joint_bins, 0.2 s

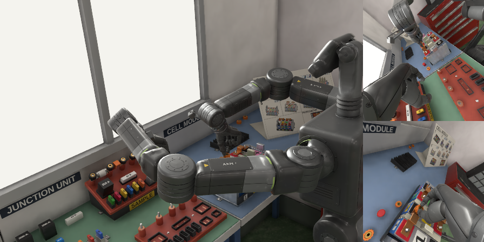R joints 104 -8 -101 73 93 -116 160, 444 31 990, 0 0 -100, 11 -99 0, 1, tips 15 35 124, 16 58 126, 6 44 75, -10 41 66, -22 39 59. L joints 102 59 -90 74 128 -89 -72, 487 332 1055, 0 0 -100, -1 100 0, 24, tips 15 -19 124, 15 -74 126, 6 -43 74, -10 -40 66, -22 -39 59. Torso joints 289. Base. Camera -412 1020 1724, 68 -61 -41, -69 -72 -8

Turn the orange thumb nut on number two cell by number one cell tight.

130 128 128 128 130 128 128 7 128 128 128 128 128 128 128 128 128 128 128 128 128 128 128 128 128 128 128 128 128 128 65 128 128 128 128 128 128 128 128 128 128 128 128 128 128 128 128 128 128 128
